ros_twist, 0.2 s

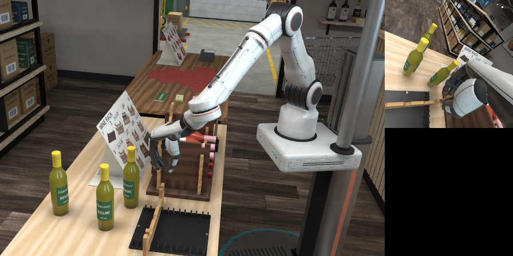R 619 189 210, -3 -8 -100, 67 -74 4, 20, tips 21 45 176, 33 87 178, 9 87 178, -14 57 94, -30 55 84. Base. Camera 796 1380 897, -20 -89 -41, -98 19 6

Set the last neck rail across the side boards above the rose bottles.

twist: {linear: {x: 0.089, y: 0.131, z: -0.114}, angular: {x: 0.09, y: -0.06, z: 1.02}}
gripper: {position: 0.020}
thumb: {thumb_x: 0.000, thumb_y: 0.000, thumb_z: 0.000}
index: {index_x: 0.000, index_y: 0.000, index_z: 0.000}
middle: {middle_x: 0.000, middle_y: 0.000, middle_z: 0.000}
ring: {ring_x: 0.000, ring_y: 0.000, ring_z: 0.000}
little: {little_x: 0.000, little_y: 0.000, little_z: 0.000}
cmd_vel: {linear: {x: 0.000, y: 0.000}, angular: {z: 0.00}}
